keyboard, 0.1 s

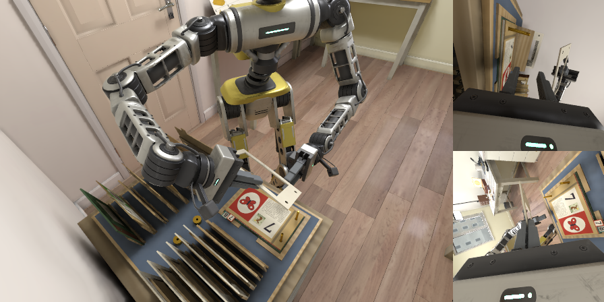R 32 421 315, 80 57 20, -51 81 -29, 2. L 135 561 410, -65 1 -76, 1 -100 -2, 36. Base. Camera 642, -5 71 70, 100 7 0

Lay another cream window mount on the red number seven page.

R> d3 w3 i1 e1 l1 x2 L> a1 r9 w1 k1 j3
